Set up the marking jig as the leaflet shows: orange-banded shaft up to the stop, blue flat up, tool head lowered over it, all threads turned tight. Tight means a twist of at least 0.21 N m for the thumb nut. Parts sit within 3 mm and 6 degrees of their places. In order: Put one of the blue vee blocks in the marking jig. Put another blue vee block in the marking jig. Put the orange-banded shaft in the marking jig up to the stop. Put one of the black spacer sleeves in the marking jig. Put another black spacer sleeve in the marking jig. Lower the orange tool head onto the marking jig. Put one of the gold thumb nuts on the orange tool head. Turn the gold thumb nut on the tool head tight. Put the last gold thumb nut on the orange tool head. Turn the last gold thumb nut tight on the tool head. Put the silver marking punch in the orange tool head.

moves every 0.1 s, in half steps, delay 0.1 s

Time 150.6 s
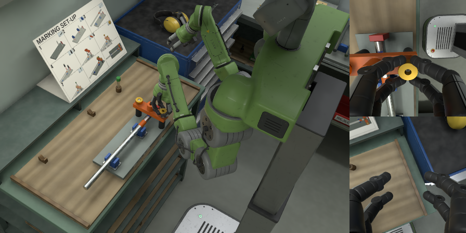C548 R526763598469587538577500563052t519466646i518535647m482534646r482466646e586752525 L514791521500600500577500436005t519511645i518490646m482491645r482510645e540755453

L502504496500604500500t499490495i500519491m500515493r500484492
L502504496500602500500
L502504496500602500500
L502504496500602500500
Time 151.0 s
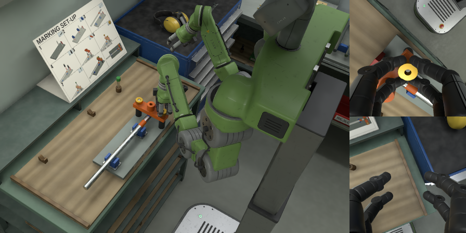C548 R526763598469587538577500563052t519466646i518535647m482534646r482466646e586752525 L514791521500600501509501400003t519510645i518490646m482492645r482509645e540752452

L502504496500602500500
L502504496498604501500
L501504495498604501500
L501504495500602500500
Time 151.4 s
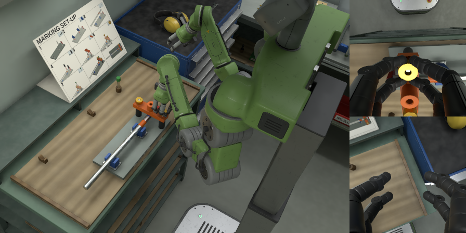C548 R526763598469587538577500563052t519466646i518535647m482534646r482466646e586752525 L514791521500600500436500423003t519510645i518490645m482492644r482510645e541749451

L501504495500602500500
L500502496498602501500
L500504496498602501500
L500504496500604500500
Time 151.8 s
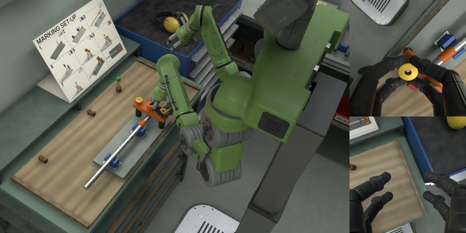C548 R526763598469587538577500563052t519466646i518535647m482534646r482466646e586752525 L515792521500600500402500481003t519510645i518490645m482492644r482510645e541746450

L500504496500604500500
L500504496500604500500
L500502496500602500500
L500502496500602500500
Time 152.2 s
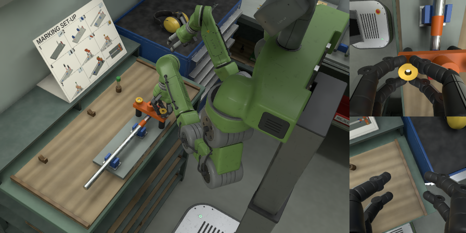C548 R526763598469587538577500563052t519466646i518535647m482534646r482466646e586752525 L515792521500600500423500564003t519510645i518490645m482492644r482510645e541743450

L501504497500604500500
L501504497500604500500
L501502497501604502500
L501502497500602500500
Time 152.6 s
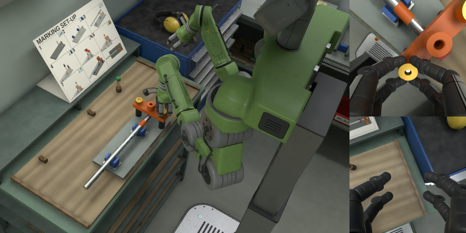C548 R526763598469587538577500563052t519466646i518535647m482534646r482466646e586752525 L515792521500600500491500600003t519510645i518490645m482492644r482509645e541739449

L501502497500602500500
L501502497502604499500
L501502497502604499500
L501502497500602500500
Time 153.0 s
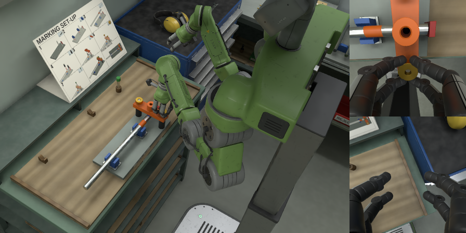C548 R526763598469587538577500563052t519466646i518535647m482534646r482466646e586752525 L514792521500600500556500583003t519510645i518490645m482492644r482509645e542736449

L501504497500602500500
L501504497500602500500
L501502497500602500500
L501502497500592500500
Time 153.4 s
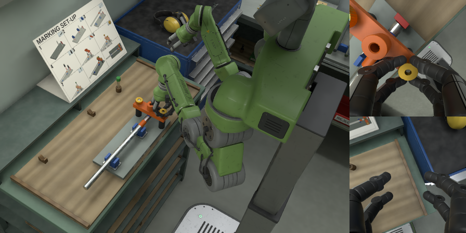C548 R526763598469587538577500563052t519466646i518535647m482534646r482466646e586752525 L514792521500600500600500510003t519510645i518490645m482492644r482509645e542733448

L502502496500556500500
hold
hold
hold
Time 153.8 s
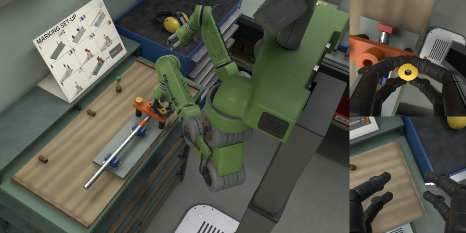C548 R526763598469587538577500563052t519466646i518535647m482534646r482466646e586752525 L514792521500600500597500475003t519510645i518490645m482492644r482509645e542731448

Lt499493497i500515493m500511495r500487494
Lt499500499i500505497m500502498r500496498
L502500496499496498500t499507501i500495500m500493501r500506501e498508504
L502498496499488498500t499508502i500492501m500490502r500509502
L501496497500450500500t499509502i500491501m500490502r500510502
L501494497501408502500i500492501m500491502
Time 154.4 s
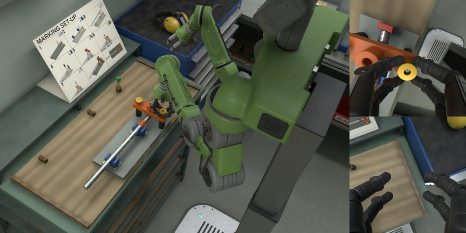C548 R526763598469587538577500563052t519466646i518535647m482534646r482466646e586753525 L515792521500600500599500484015t518516646i518485646m482485646r482515646e542732448

L501494497500392500500t500502500i500494501m500497501r500502500
L498496497500388500500t500499500
L499498498500388500500i500501501m500502500
L501498497500388500500i500502500
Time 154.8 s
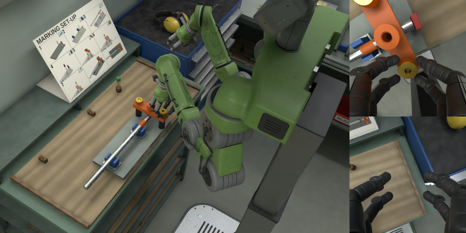C548 R526763598469587538577500563052t519466646i518535647m482534646r482466646e586753525 L514791521500600500580500560024t518519647i518479647m482480647r482519646e542735449

L502498496500388500500
L501500497500388500500
L502500499500388500500
L501498497500390500500
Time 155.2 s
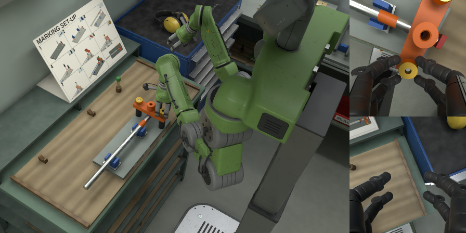C548 R526763598469587538577500563052t519466646i518535647m482534646r482466646e586753525 L514791521500600500506500600021t518519647i518481647m482481647r482519646e541740449

L501498497500390500500
L501500497500388500500
L501500497500388500500
L501500497500388500500
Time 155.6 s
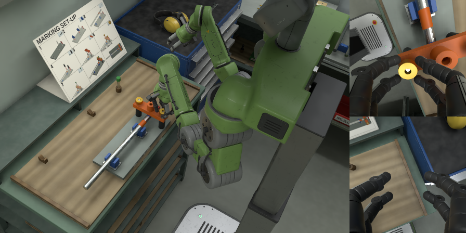C548 R526763598469587538577500563052t519466646i518535647m482534646r482466646e586753525 L514791521500600500429500571021t518519647i518481647m482482647r482519646e541744450

L501498497500388500500
L501498497500390500500
L501498497500390500500
L501500497499388498500
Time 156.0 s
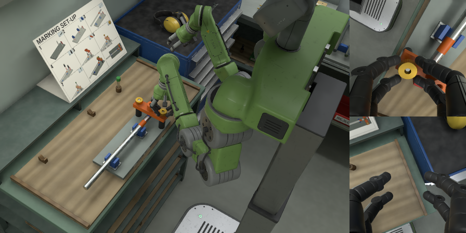C548 R526763598469587538577500563052t519466646i518535647m482534646r482466646e586753525 L514790521500600500400500494021t518519647i518481647m482482647r482518646e541749451

L501500497500388500500
L501500497500388500500e499504503
L501498497500390500500e500494500
L501498497500390500500e500496500
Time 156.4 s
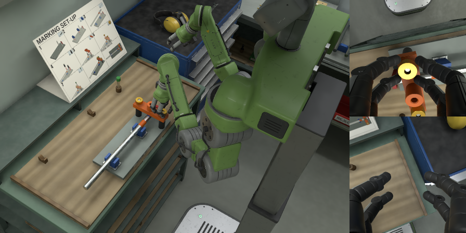C548 R526763598469587538577500563052t519466646i518535647m482534646r482466646e586752525 L514791521500600500439500421021t518519647i518481647m482482647r482518646e540751452

L501500497500388500500e500500500
L501498497500388500500
L501498497500388500500e497504502
L501500497502388499500e497500499
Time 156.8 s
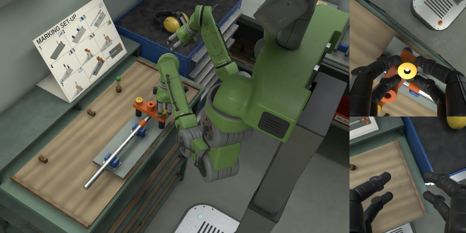C548 R526763598469587538577500563052t519466646i518535647m482534646r482466646e586752525 L514791521500600499509499400021t518519647i518481647m482482647r482518646e540751452

L501498497501388502500
L500500496500388500500
L501502497500390500500
L501502497500396500500
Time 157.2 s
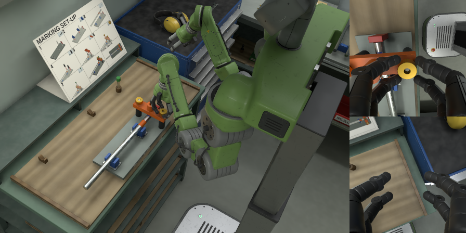C548 R526763598469587538577500563052t519466646i518535647m482534646r482466646e586752525 L514791521500600500587500450021t518519647i518481647m482482647r482518646e540753452

L501502497500436500500
L501500497500478500500
hold
hold
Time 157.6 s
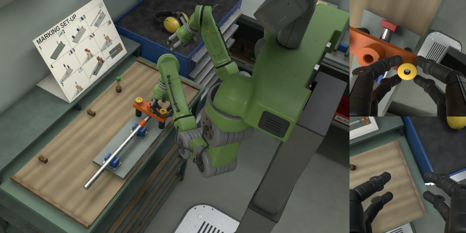C548 R527763598469587538577500563052t519466646i518535647m482534646r482466646e586752525 L515791521500600500599500488019t518519647i518483646m482482647r482518646e540755453

Li500497501
hold
Lt500495500i500503500m500505500r500496500
L498498497500502500500i500504500
L498498497500504500500t500495500m500505500r500496500
L499498498500506500500t501500500i500505500m500505500r500496500
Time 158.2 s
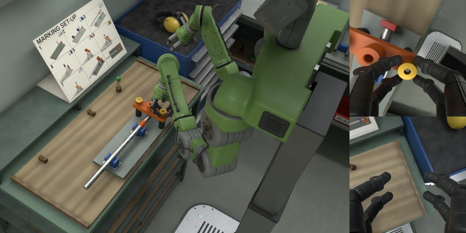C548 R526763598469587538577500563052t519466646i518535647m482534646r482466646e586752525 L514791521500600500599500487015t518515647i518484646m482485647r482516646e540755453

L501500497500528500500i500499500m500505500r500496500
L501498497502568499500i500499500m500505500r500496500
L501498497502594499500m500506500r500501500
L501498497501604502500m500506500
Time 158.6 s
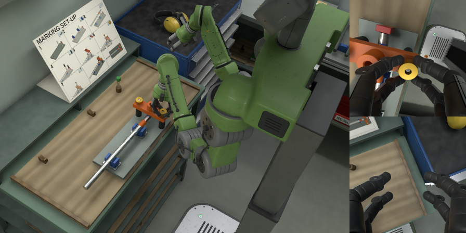C548 R526763598469587538577500563052t519466646i518535647m482534646r482466646e586752525 L514791521500600500592500462014t519515647i518486647m482490647r482513647e540755453

L502500499501606502500t499496499i500507498m500504498r500495498
L502500499500604500500t499490496i500516494m500510494r500486494
L503498498499604498500t499485494i500523490m500517490r500479491
L502498496500604500500t500485493i500522489m500517490
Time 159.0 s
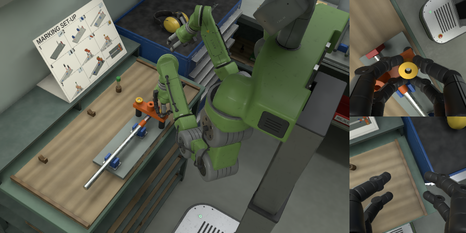C548 R526763598469587538577500563052t519466646i518535647m482534646r482466646e586752525 L514791521500600500537500407012t519514646i518486647m482494646r482509645e540752452

L502498496502606499500i500521490m500519490r500483492
L502498496500604500500i500521490
L502496496500604500500
L501496495500604500500
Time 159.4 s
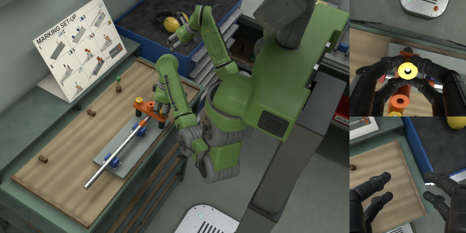C548 R526763598469587538577500563052t519466646i518535647m482534646r482466646e586752525 L514792521500600500469500405008t520511645i518487646m482495645r482507644e541749451

L501498495500588500500
L501496495501560502500
L500496493501542502500
L500496493500536500500
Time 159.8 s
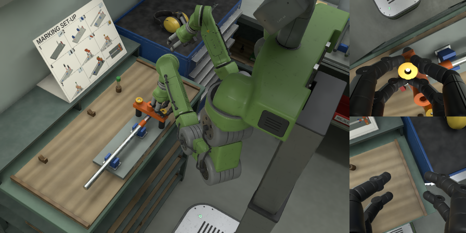C548 R526763599469587538577500563052t519466646i518535647m482534646r482466646e586752525 L514792521500600500413500451007t520511645i518488646m482495645r482507644e541746450

L500498493500534500500
L500498493500534500500
L500496493500550500500
L499496494500578500500
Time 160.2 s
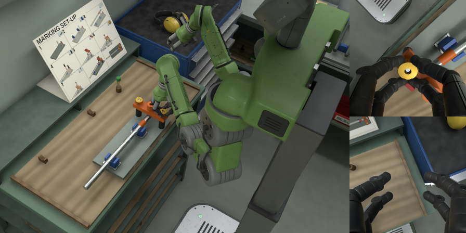C548 R526763599469587538577500563052t519466646i518535647m482534646r482466646e586752525 L514792521500600500403500477007t520511645i518488646m482495645r482507644e541745450

L499498494500580500500
L499496494501558502500
L499496494501542502500
L498498492500536500500
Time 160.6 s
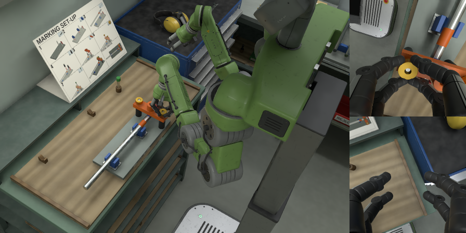C548 R527763598469587538577500563052t519466646i518535647m482534646r482466646e586752525 L515792521500600500404500529007t520511645i518488646m482495645r482507645e541743450

L496496493500534500500
L497496495501532502500
L497498495501548502500
L497496495500578500500
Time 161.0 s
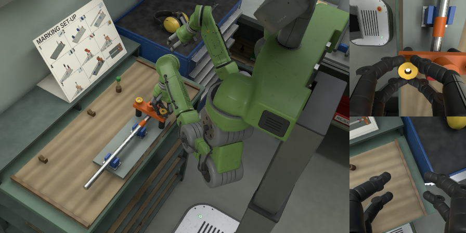C548 R527763599469587538577500563052t519466646i518535647m482534646r482466646e586752525 L515792521500600500415500553007t520511645i518488646m482495645r482507645e541742449

L497496495500598500500
L495498496501604502500
L495498496501604502500
L495496496501604502500
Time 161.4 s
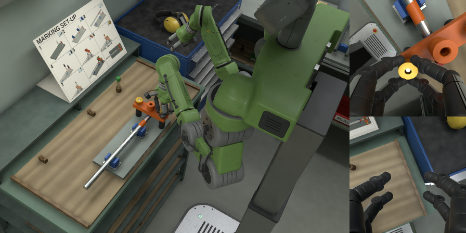C548 R526763598469587538577500563052t519466646i518535647m482534646r482466646e586752525 L515792521501600500468500595007t520511645i518488646m482495645r482507645e541739449

L496496498501604502500
L496496498501604502500e500494500
L496496498500606500500
L497496499500604500500e498498501
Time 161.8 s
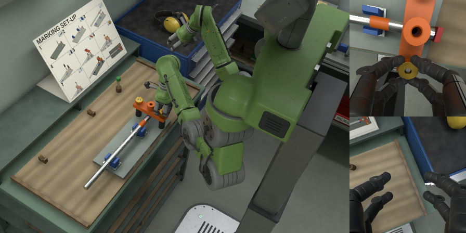C548 R526763598469587538577500563052t519466646i518535647m482534646r482466646e586752525 L515792521500600500545500589007t520511645i518488646m482495645r482507645e542736449

L497496499503604501500
Re498498501 L497496499503606501500e498504501
L497496499500606500500
L498496501500604500500
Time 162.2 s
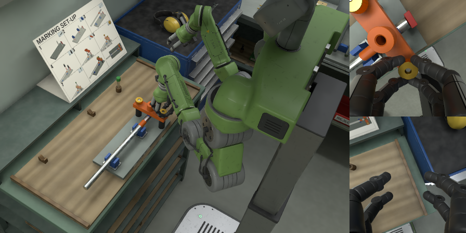C548 R526763598469587538577500563052t519466646i518535647m482534646r482466646e586752525 L514792520500600500592500539007t520511645i518488646m482496645r482507645e542736449

R502498499500500500500 L500496500500580500500
L500496500502540499500
Lt498490496i500517492m500515492r500486493
L502496499501500502500t498488495i500519491m500517491r500484492
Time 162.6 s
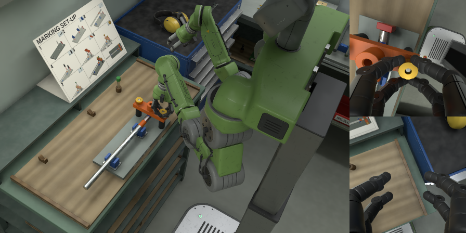C548 R526763598469587538577500563052t519466646i518535647m482534646r482466646e586752525 L514792521500600500596499473007t520511645i518488646m482496645r482507645e541734449

Li500520491m500518490r500483492
Lt499489495i500517492m500515492r500486493
Lt499495498i500509497m500508496r500493497e497512506
L500496500500498500500t500501500i500501500m500501500r500499500
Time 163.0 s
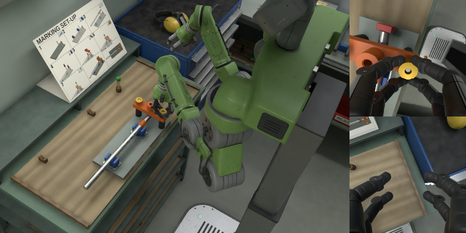C548 R526763598469587538577500563052t519466646i518535647m482534646r482466646e586752525 L514792521500600500596500473007t519511646i518488646m482495645r482507645e542734448

Li500499500m500499500r500501500
Re498498501 L502494499500496500500t500501500i500499500m500499500r500501500e499506503
L502492499500472500500t500501499i500498499m500498499r500502499
L502490499500428500500t500502499i500498499m500498499r500503499
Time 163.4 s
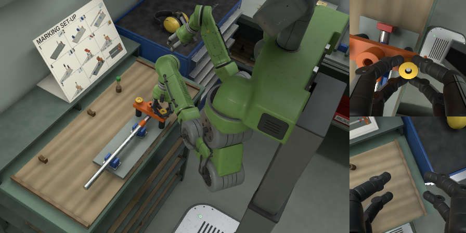C548 R526763598469587538577500563052t519466646i518535647m482534646r482466646e586752525 L514792520500600500597500475012t520514646i518486647m482493646r482509645e541736449

L502492499500398500500t499505499i500495499m500491499r500508500
L502494499500388500500t499506501m500489500r500509502
L502496499500386500500i500498501m500488500r500510502
L501500497500388500500t499500501m500495501r500504502
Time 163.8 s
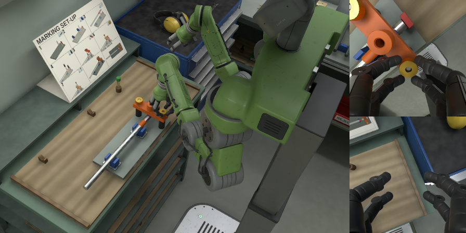C548 R527763598469587538577500563052t519466646i518535647m482534646r482466646e586752525 L514790521500600500592500540021t519519645i518482646m482486646r482515645e541739449

L501500497500388500500
L501500497500388500500m500502500r500499500
L501498497500388500500
L501500497500388500500m500501500
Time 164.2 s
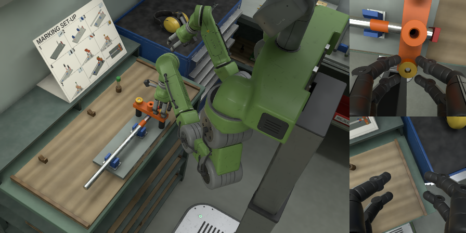C548 R526763598469587538577500563052t519466646i518535647m482534646r482466646e586752525 L514790521500600500530500595021t518519646i518482647m482481647r482520647e541743450

L501500497500388500500r500499500
L501498497500388500500
L501498497498388501500
L501498497500388500500
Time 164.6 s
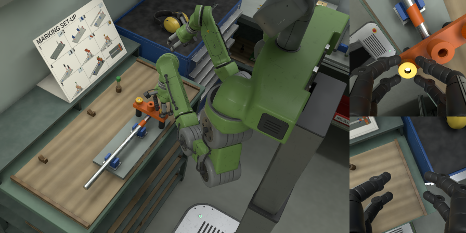C548 R527763598469587538577500563052t519466646i518535647m482534646r482466646e586752525 L514790521500600500447500585021t518519646i518482647m482481646r482519647e541747451

L501500497500388500500
L501500497500390500500e499502503
L502500496499388498500
L502498496500388500500e497502502
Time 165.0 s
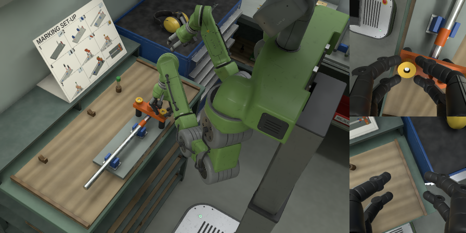C548 R526763598469587538577500563052t519466646i518535647m482534646r482466646e586752525 L514790521500600500401500516021t518519646i518482647m482481646r482518647e540750452

L501498497500388500500e498500501
L501498497500390500500e497498502
L501500497500388500500e497500502
L501500497500388500500e498500501
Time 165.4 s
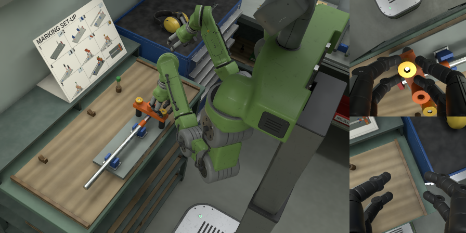C548 R527763598469587538577500563052t519466646i518535647m482534646r482466646e586751525 L514790521500600500417500445021t518519646i518482647m482481646r482518647e540750452

L501498497500388500500e498500501
L501498497500390500500e498500501
L501498497500388500500e500500500
L501498497501388502500e497500499
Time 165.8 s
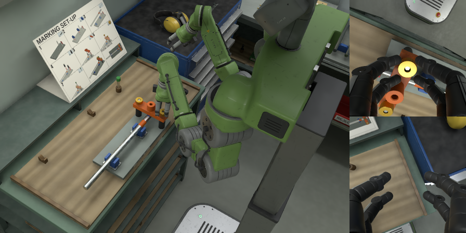C548 R526763598469587538577500563052t519466646i518535647m482534646r482466646e586751525 L514790521500600499497499400021t518519646i518482647m482481646r482518647e540750452

L501500497501388502500e499500498
L501500497502388499500
L501500497502388499500
L501502497500388500500
